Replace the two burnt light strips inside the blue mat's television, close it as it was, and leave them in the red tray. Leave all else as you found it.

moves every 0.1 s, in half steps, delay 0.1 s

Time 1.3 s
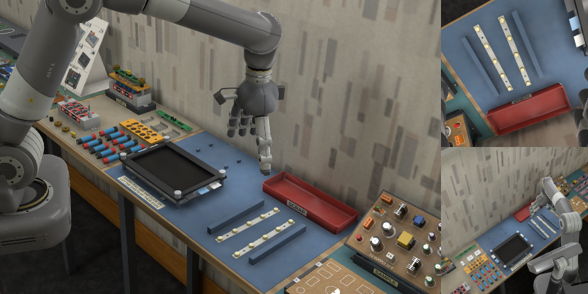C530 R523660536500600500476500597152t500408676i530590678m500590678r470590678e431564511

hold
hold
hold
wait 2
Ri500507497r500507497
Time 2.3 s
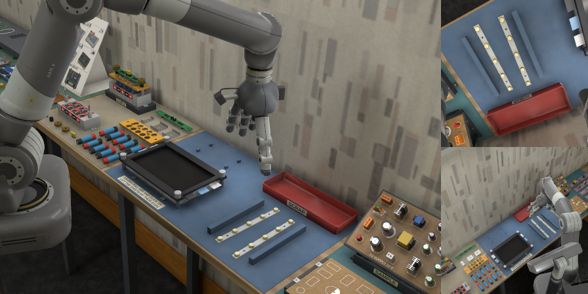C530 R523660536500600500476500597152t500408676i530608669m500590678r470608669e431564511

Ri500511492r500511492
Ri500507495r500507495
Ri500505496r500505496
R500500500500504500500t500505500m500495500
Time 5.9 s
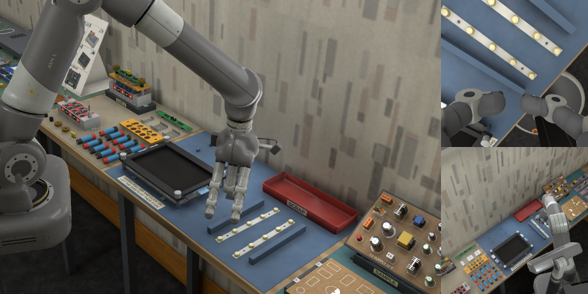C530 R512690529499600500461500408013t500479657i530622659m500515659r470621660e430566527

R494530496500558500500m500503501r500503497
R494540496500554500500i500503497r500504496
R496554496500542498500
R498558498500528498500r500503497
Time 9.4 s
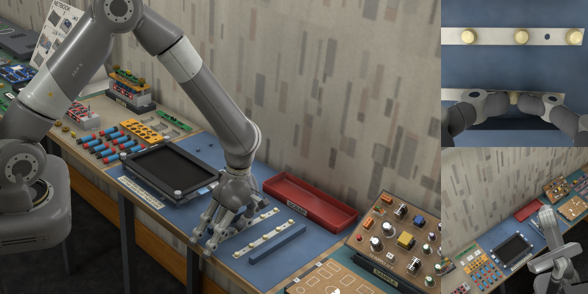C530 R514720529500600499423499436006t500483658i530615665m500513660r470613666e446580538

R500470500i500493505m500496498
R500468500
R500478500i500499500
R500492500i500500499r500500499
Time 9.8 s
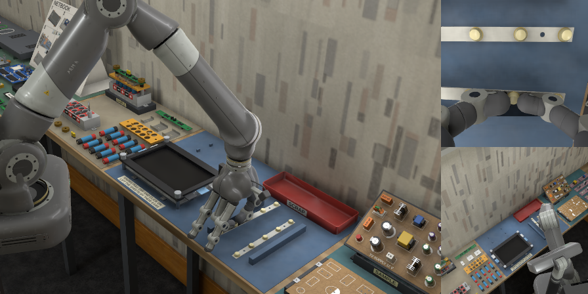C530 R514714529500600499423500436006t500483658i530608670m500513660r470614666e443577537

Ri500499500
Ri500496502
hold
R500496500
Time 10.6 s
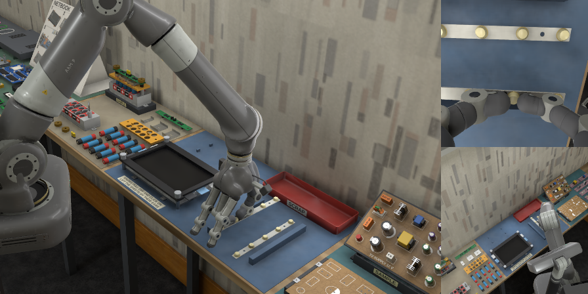C530 R514710530500600499426499433006t500483658i530605671m500513660r470608670e441576537

R514462514500446500500
R518478518500436500500
R518490520500432502500
R518496520500430502500
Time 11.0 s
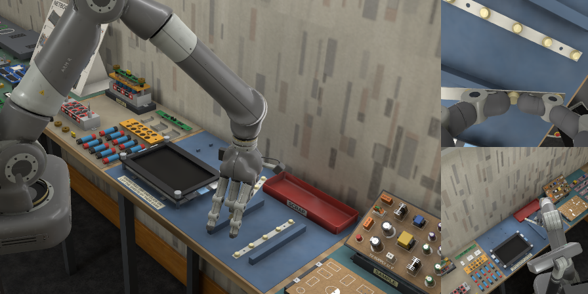C530 R517702533500600499461499408006t500483658i530605671m500513660r470608670e438573533

R520500520502428500500
R520500518502428500500
R518500518500428500500
R520500520500428500500
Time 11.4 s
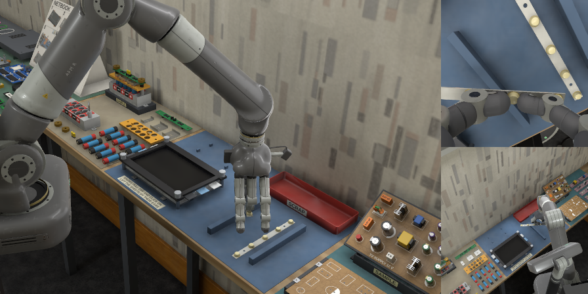C530 R522702538500600499516499401006t500483658i530605671m500513660r470608670e442574530

R520500520502428500500
R520500520502428500500
R520498520500428498500
R518500520500428498500
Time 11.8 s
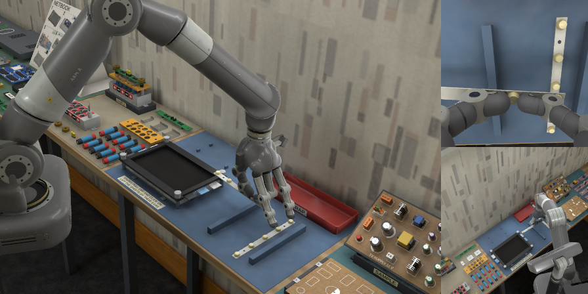C530 R527702543500600499571499430006t500483658i530605671m500513660r470608670e447576527

R518500520502428500500
R520500518502428500500
R520500520500428500500
R518500520500428500500
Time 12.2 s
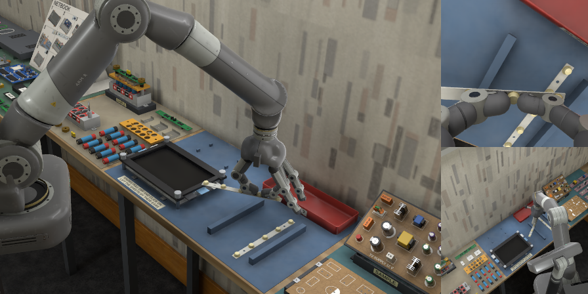C530 R531702546501600500596500472006t500483658i530605671m500513660r470608670e450578525

R520500520500428500500
R520498520500428500500
R520500520500428500500
R520500520500428498500
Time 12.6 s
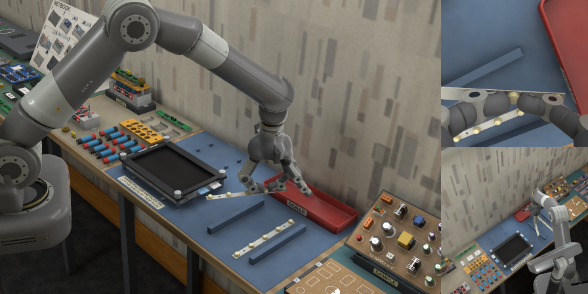C530 R535702551500600500596500528006t500483658i530605671m500513660r470608670e454581522

R520500520500428500500
R522500522500428500500
R524500522500428500500
R522500522500428500500
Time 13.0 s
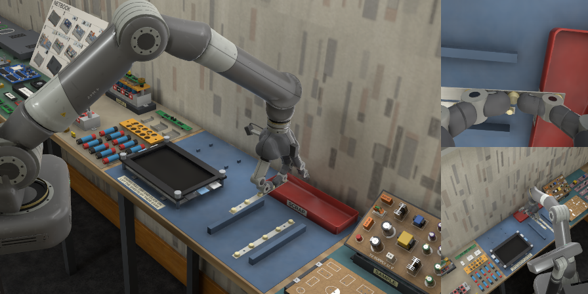C530 R540702556500600500566500575006t500483658i530605671m500513660r470608670e459586521

R522500522500428500500
R524500524502428500500
R524500526502428500500
R526500524500428498500
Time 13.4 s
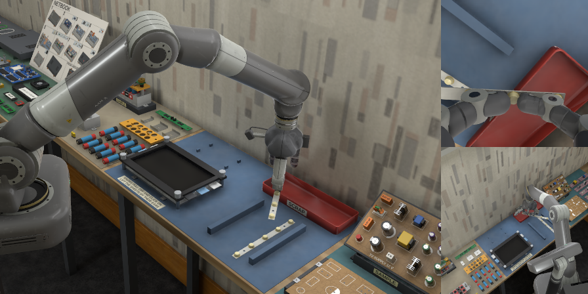C530 R545702561500600501515499599006t500483658i530605671m500513660r470608670e464591520

R528500526500428498500
R528500528500428500500
R530502530500428500500
R526510528500436498500
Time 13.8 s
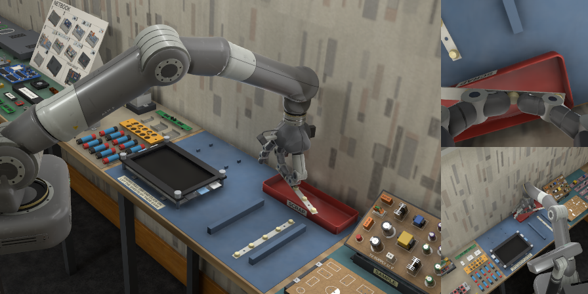C530 R552702568499600500454499589006t500483658i530605671m500513660r470608670e471601521

R522520522500450498500
R514526512500470500500
R506528504500488500500
R500520500
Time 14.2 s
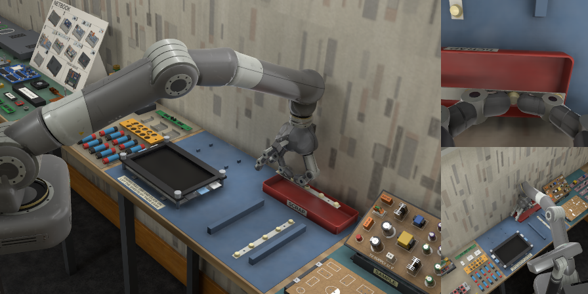C530 R555707571499600500433499574006t500483658i530605671m500513660r470608670e475608523

hold
hold
R500502500
R500516500
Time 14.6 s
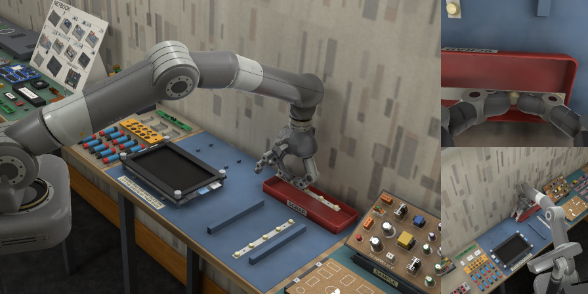C530 R555708571500600500433500574006t500483658i530605671m500513660r470608670e475608523

R498530502
R498538502
R498538500
R500530500
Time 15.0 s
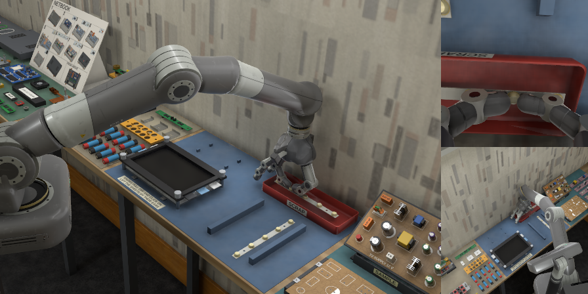C530 R555715571500600500433500574006t500483658i530605671m500513660r470608670e476610524

R500520500
R500510500
hold
hold
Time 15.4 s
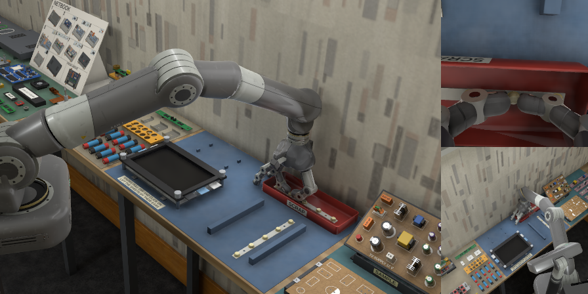C530 R555719571499600501433499574006t500483658i530606670m500513660r470608670e477613524

hold
Rt500501499m500498499r500501500
Rt500499500m500499500
Rt500498500m500502500
Rt500497500m500503500r500502499
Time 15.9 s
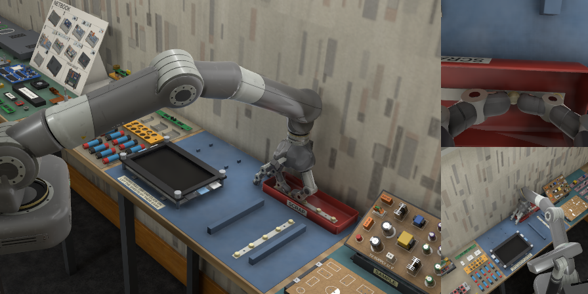C530 R555719571499600501433499574007t500483658i530606670m500513660r470609670e477613523

Rt500496500m500505500r500499500
Rt500497500r500499501
hold
hold
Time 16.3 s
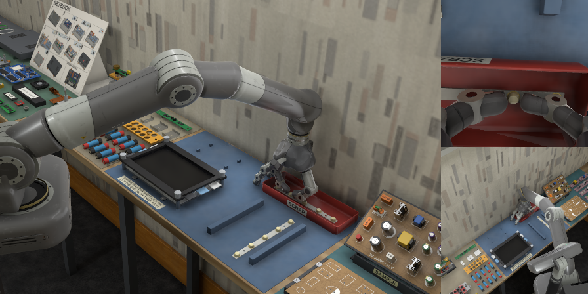C530 R555719571499600501433499574014t500480658i530606670m500517660r470609669e477613524

R500498500
R500490500r500498501
R498468500500502498500r500499500
R496440496500508500500i500506497m500501500r500505497
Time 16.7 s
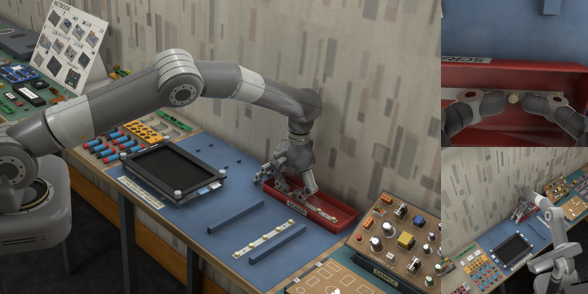C530 R555717571500600501433499574015t500479658i530605671m500518660r470607671e476611523

R490432486500524500500i500512492r500512492
R484448476500544500500i500514490r500513490
R478470468500560500500i500512491r500510492
R476488462500570502500i500508493
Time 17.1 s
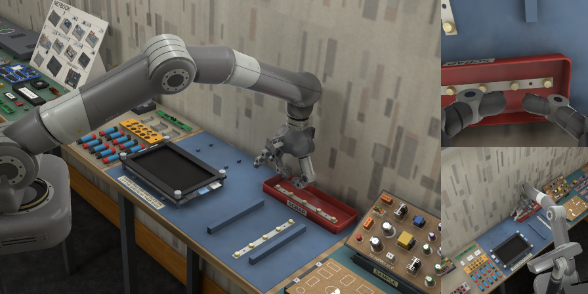C530 R553706569500600501448499585016t500479658i530615664m500519660r470617664e472603521

R476498464500572502500i500505496e482470484
R478500464498572502500r500505496e482472488
R480498466500574500500r500505496
R480498468500574500500
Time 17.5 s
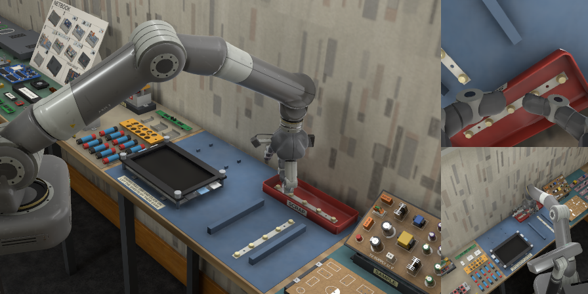C530 R547704560500600500501500600017t500479658i530624657m500519660r470621660e467595518

R480500468500574502500
R482500468500574502500
R482500470500572500500
R482500470500572500500
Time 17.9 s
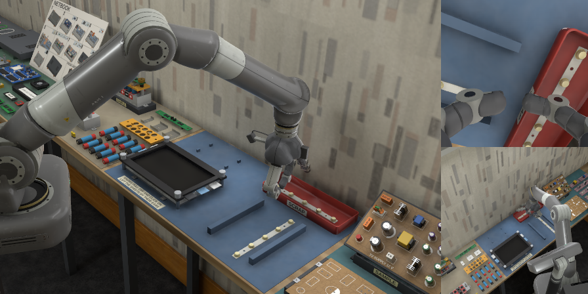C530 R543704553500600501556499583017t500479658i530624657m500519660r470623658e463589518

R484500470500574500500
R484500470500574500500
R484498472500572502500
R484500472500572502500
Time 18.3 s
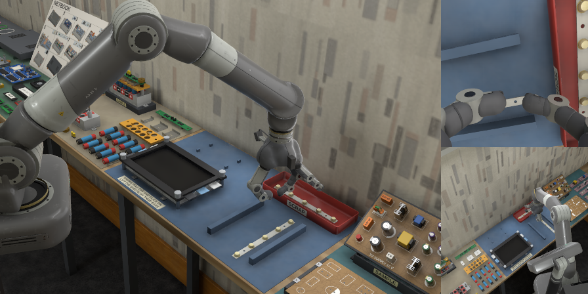C530 R539704547501600501592499540017t500479658i530624657m500519660r470623659e458584519

R486500470498572500500
R486500472498574500500
R486500472500574500500
R486500472500572500500
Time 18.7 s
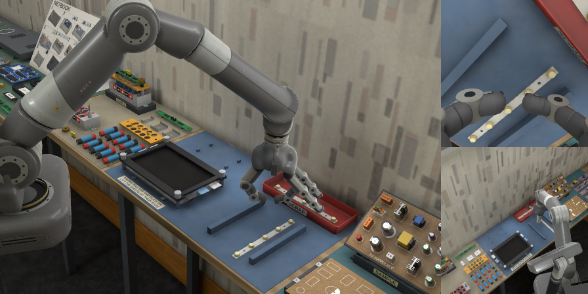C530 R536704540501600500599499483017t500479658i530624657m500519660r470623659e455581521

R486498472500572500500
R484500472500574500500
R486500472500574500500
R486500472500572500500
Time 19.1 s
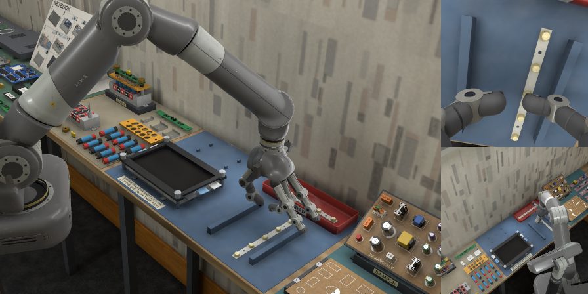C530 R532704533501600500569500427017t500479658i530624657m500519660r470623659e451579524

R484500472500572502500
R484500472500572502500
R486500472500572500500
R486500472498574500500
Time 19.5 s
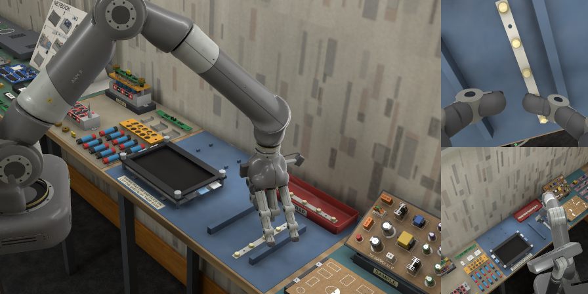C530 R529704528500600500526500403017t500479658i530624657m500519660r470623659e449578526

R486500472498574500500
R486502474500572500500
R486504474500570500500
R486510474500566500500
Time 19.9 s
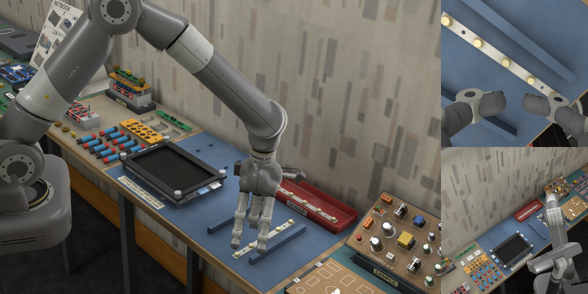C530 R526704521500600500463500407017t500479658i530624657m500519660r470623659e446577530

R488522476500560500500
R490536480500548500500
R494538488498532500500e518516506
R498528496e514512500
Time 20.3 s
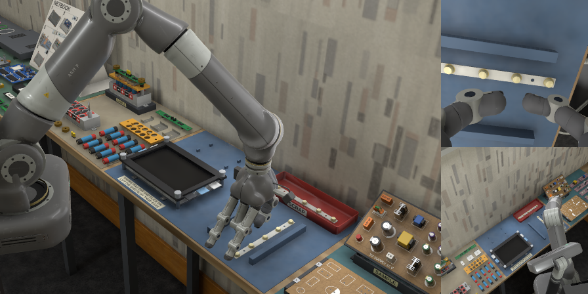C530 R524709516500600500430500429017t500479658i530624657m500519660r470623659e448579532

R500516498e508508500
Re504504500
hold
hold
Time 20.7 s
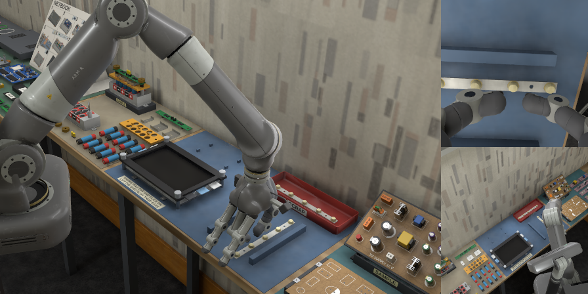C530 R523713515500600499426499433017t500479658i530624657m500519660r470623659e450580532

R498520500
R498538500
R500536500
R500520500502500500500
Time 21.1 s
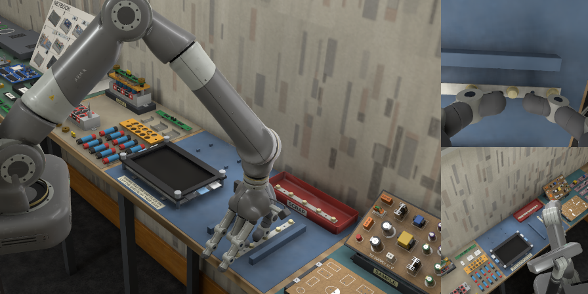C530 R523719515500600499426499433017t500479658i530624657m500519660r470623659e452582532

R500508500
Rt500501500
R500502500
hold
Rt500504500m500496500
Rt500505500m500495500
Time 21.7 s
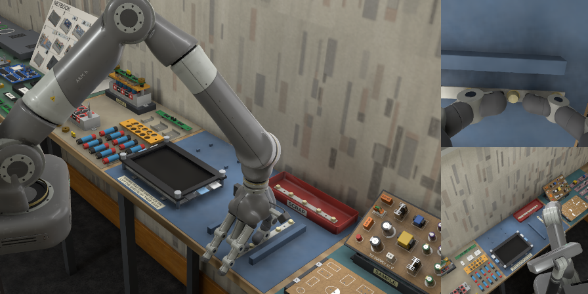C530 R523720516500600500426500433016t500479658i530624657m500519660r470623659e453583532

Rm500495500
Rt500504500m500495500
Rt500498500m500495500
Rt500499500m500499500
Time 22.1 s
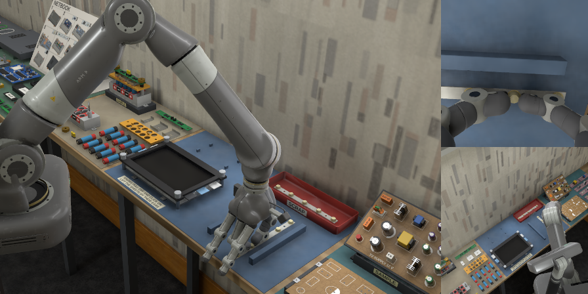C530 R523720516500600500426500433007t500483658i530624657m500513661r470623659e453583532

Rt500501499i500498502m500497498r500500499
Ri500494505r500496503
Rt500504498i500493506m500497498r500495504
Ri500493506r500496503
R500498500i500493505r500499501
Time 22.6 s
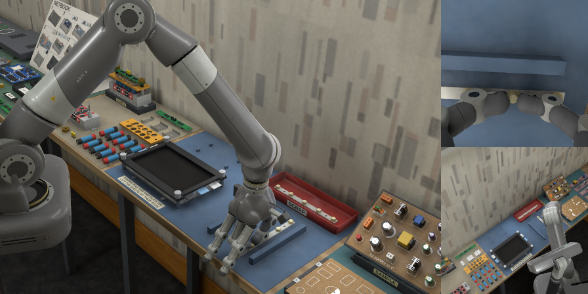C530 R523720516500600500426500433006t500483658i530620661m500513660r470616664e453583532

R500488500t500503499
R500476500i500497502r500502499
R500468500i500495503m500496498
R500470500
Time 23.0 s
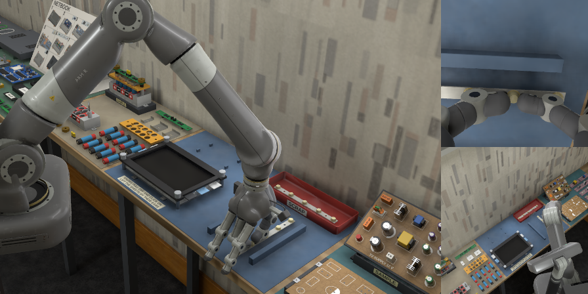C530 R523718516500600500426500433006t500483658i530613666m500513660r470614666e452582532

R500484500
Ri500495503r500499501
hold
hold
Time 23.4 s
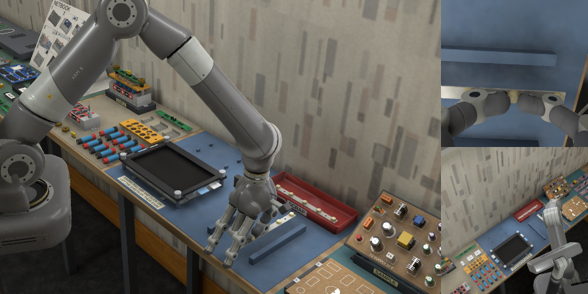C530 R523714515500600500426500433006t500483658i530608669m500513660r470614666e450580532

R500494500
R500488502
R502468506500488500500
R506450508500474500500
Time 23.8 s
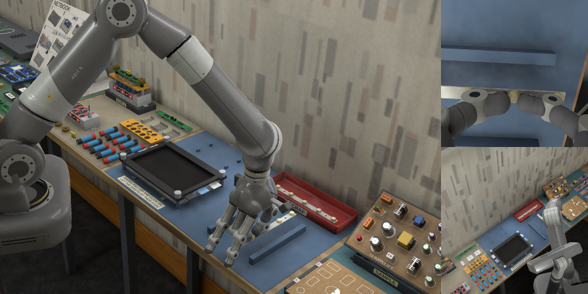C530 R523712516500600500426500433006t500483658i530605671m500513660r470613667e449580532

R508452516500456500500
R512468522500442502500
R516484526500434502500
R514494528500430500500
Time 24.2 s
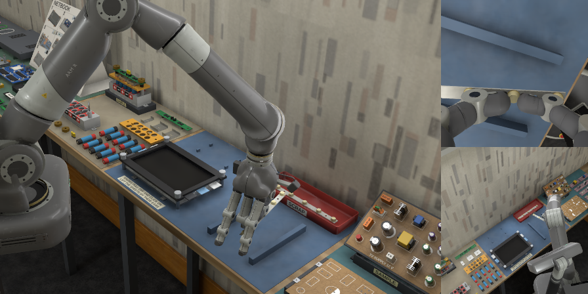C530 R526703520499600500457500410006t500483658i530605671m500513660r470613667e446576528

R514498528500428500500
R514498528500428500500
R516500526500430500500
R514500528502428500500
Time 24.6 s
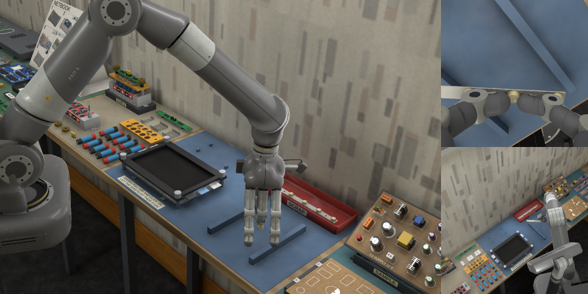C530 R528702525499600499505499400006t500483658i530605671m500513660r470613667e447577527

R514500528502428500500
R514500528500430498500
R514500528500428498500
R512500528502428500500
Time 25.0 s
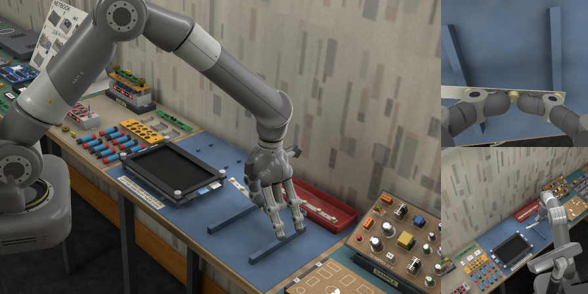C530 R532702532501600499563499422006t500483658i530605671m500513660r470613667e450578524

R514500526502428500500
R516500526500428500500
R516498528500428500500
R514500528500428500500
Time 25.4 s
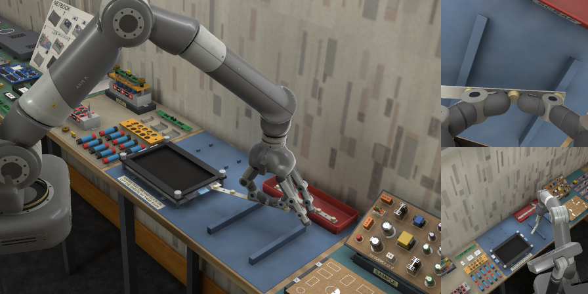C530 R535702538500600500592500461006t500483658i530605671m500513660r470613667e453580522

R514500528500430500500
R514500528500430500500
R514500528500428500500
R514500526500428500500
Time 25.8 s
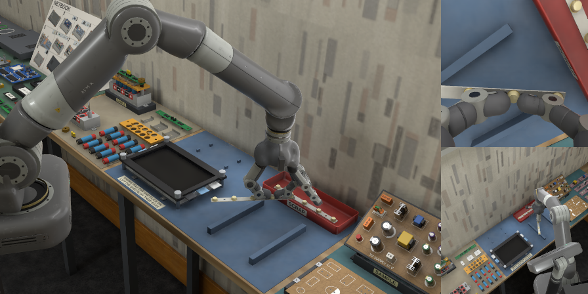C530 R538702544500600500599500516006t500483658i530605671m500513660r470613667e456583520

R514500528500428500500
R514500528502428500500
R514500528502428500500
R516498528500428498500
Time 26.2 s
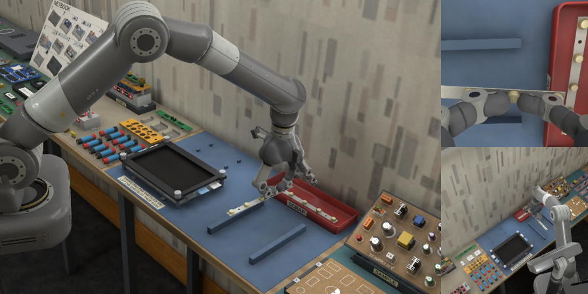C530 R542702551500600500570500572006t500483658i530605671m500513660r470613667e461587518

R514500528500428498500
R514500528500428500500
R516500526500428500500
R516500528500428500500
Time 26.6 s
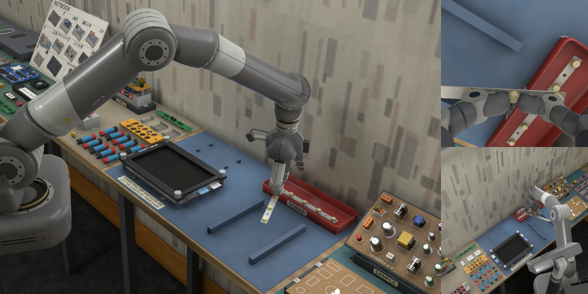C530 R545702556500600501528499596006t500483658i530605671m500513660r470613667e464590518

R514500528500428500500
R514502526500428498500
R514504524500432500500
R514506524500436500500
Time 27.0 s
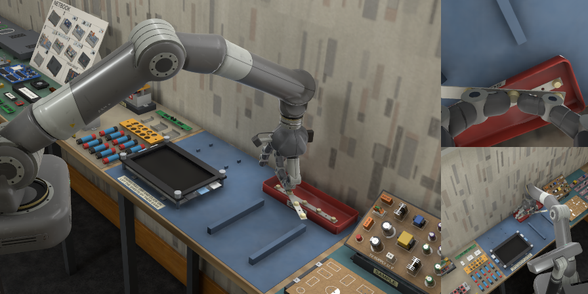C530 R548702563500600501472500596006t500483658i530605671m500513660r470613667e468595518

R512514522500446500500
R508522516500460500500
R504524508500478498500
R500524502
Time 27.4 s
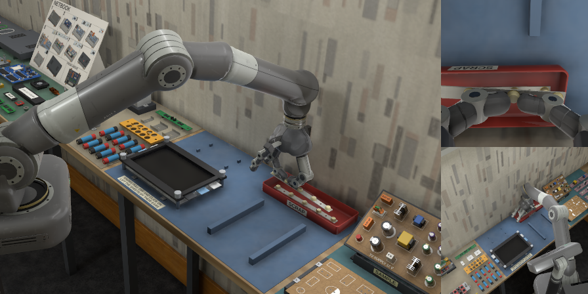C530 R551705567499600500435499576006t500483658i530605671m500513660r470613667e472601519

R498514500
hold
R500500500500500500500
hold
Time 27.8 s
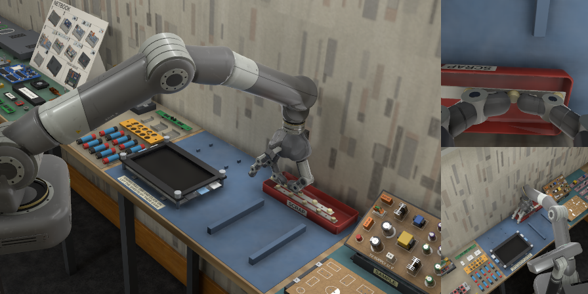C530 R551709567500600500433500574006t500483658i530605671m500513660r470613667e472603519

R500502500
R502514500
R502530500500498500500
R502538500
R502538498500498502500
